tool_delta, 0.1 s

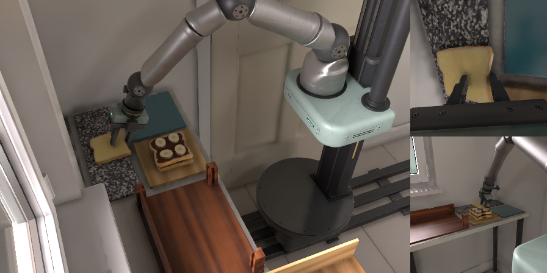R -278 1088 1034, -37 92 -15, 85 40 34, 38. Base. Camera 1118, -1 72 70, 100 1 0

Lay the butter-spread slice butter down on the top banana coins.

R501497497503500500470
